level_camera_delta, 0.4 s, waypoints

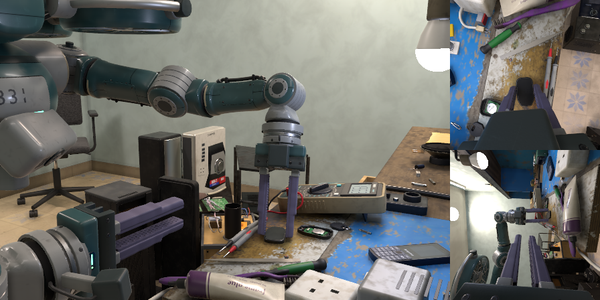R -64 183 471, 60 0 80, -4 100 3, 14. L 82 274 641, -9 94 -33, -97 0 25, 33. Camera 290, 0 22 98, 100 0 0

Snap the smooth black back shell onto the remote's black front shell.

L502483498500493500492
